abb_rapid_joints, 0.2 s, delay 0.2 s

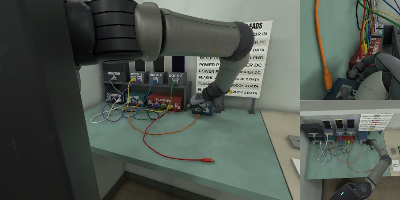R joints 79 82 59 66 0 -34 -149, 470 -507 32, 50 -28 -82, 51 86 2, 11, tips 14 23 90, 14 57 92, 5 37 62, -9 35 58. Torso joints 809. Base. Camera -260 -170 362, 94 -13 -33, -16 -99 -5
MoveAbsJ [79.3,81.7,59.4,65.8,-0.5,-34.3,-148.7], vmax, fine, tool0;
g_MoveTo 11.4;
Set_thumb [14.3,22.7,90.2];
Set_index [14.4,56.7,91.7];
Set_middle [5.0,36.7,62.1];
Set_ring [-9.3,34.6,57.9];
Set_torso [808.6];
Set_base [0.0,0.0,0.0];

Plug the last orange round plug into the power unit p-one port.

MoveAbsJ [84.3,100.4,63.6,91.6,-26.9,-26.9,-130.4], vmax, fine, tool0;
g_MoveTo 14.9;
Set_thumb [14.4,20.5,90.2];
Set_index [14.4,57.9,91.6];
Set_middle [4.7,36.2,61.9];
Set_ring [-8.3,34.4,56.7];
Set_base [0.1,0.0,0.0];
